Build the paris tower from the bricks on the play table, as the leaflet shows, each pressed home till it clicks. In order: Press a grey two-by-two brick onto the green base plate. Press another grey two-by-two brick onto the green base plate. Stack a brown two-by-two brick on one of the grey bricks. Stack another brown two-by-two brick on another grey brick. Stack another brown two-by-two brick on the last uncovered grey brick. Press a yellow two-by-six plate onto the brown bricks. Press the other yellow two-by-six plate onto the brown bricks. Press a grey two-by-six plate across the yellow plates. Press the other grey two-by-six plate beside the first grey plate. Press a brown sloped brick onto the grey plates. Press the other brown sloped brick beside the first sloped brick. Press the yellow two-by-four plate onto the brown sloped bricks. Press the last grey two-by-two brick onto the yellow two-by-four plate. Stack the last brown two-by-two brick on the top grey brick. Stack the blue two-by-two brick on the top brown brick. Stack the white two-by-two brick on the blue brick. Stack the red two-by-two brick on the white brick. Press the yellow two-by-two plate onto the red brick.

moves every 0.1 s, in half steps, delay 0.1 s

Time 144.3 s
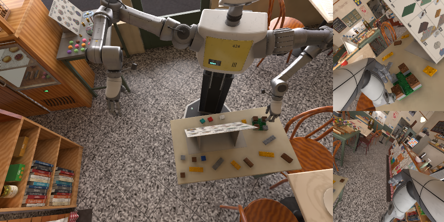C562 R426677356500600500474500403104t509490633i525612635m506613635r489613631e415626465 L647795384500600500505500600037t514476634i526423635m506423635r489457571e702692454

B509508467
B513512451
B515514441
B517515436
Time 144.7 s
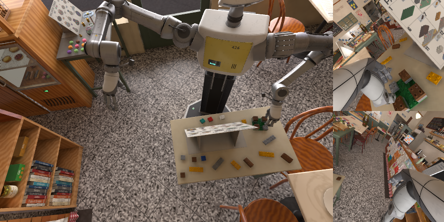C562 R419677367500600500463500407104t509490633i525612635m506613635r489613631e421626479 L641794370500600500517500599037t514476634i526423635m506423635r489457571e704693429

B517515434
B516514439
B513512450
B509509465
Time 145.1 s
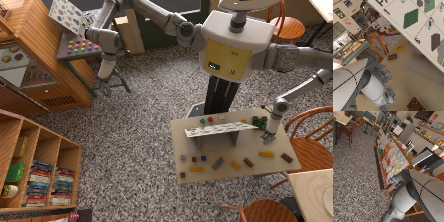C562 R410677387500600500447500415104t509490633i525612635m506613635r489613631e433626496 L629795348500600500535500594037t514476634i526423635m506423635r489457571e703692396

B504504482
hold
hold
hold
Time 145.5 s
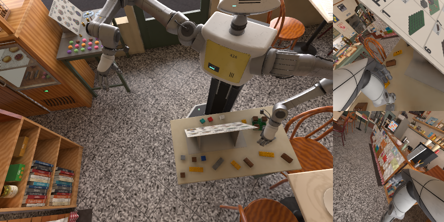C562 R409677392500600500443500418104t509490633i525612635m506613635r489613631e435626499 L626795343500600500539500592037t514476634i526423635m506423635r489457571e702692391

hold
hold
hold
hold
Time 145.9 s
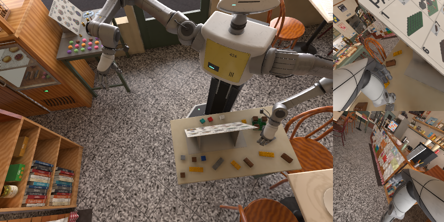C562 R409677392500600500443500418104t509490633i525612635m506613635r489613631e435626499 L626795343500600500539500592037t514476634i526423635m506423635r489457571e702693391

hold
L514498489t500501500i500499500m500499500
L530498473500502500500
L541498462500510500500t500501500
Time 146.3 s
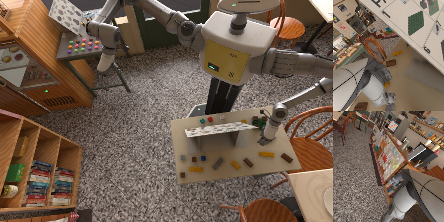C562 R409677392500600500443500418104t509490633i525612635m506613635r489613631e435626499 L628794341500600500539500592038t514476634i526422635m506422635r489457571e702690390

L548496454498518501500
L548496451498528501500
L543496450500534500500
L524494445500536500500
